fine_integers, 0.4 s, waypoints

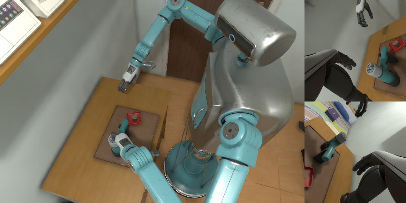R 503 -141 257, 30 7 -95, 38 91 18, 63, tips 15 8 125, 21 86 126, 4 85 126. L 444 233 304, 27 -1 -96, -60 78 -18, 90, tips 15 6 125, 21 -99 126, 4 -99 125. Base. Camera 274 527 1107, 7 -57 -82, -99 -12 0
50256,-14093,25732,5874,27881,1839,6262,1466,766,12455,2147,8553,12571,410,8503,12568,44413,23335,30374,-9504,27225,-1520,8997,1543,589,12466,2087,-9880,12569,400,-9935,12522,0,0,0

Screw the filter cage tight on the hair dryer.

50322,-14125,25700,5882,27881,1823,6270,1463,778,12457,2144,8574,12571,413,8523,12571,43052,24701,30767,-12276,25737,-1848,9030,1528,573,12479,2108,-9937,12567,382,-9922,12532,-7,-6,-1
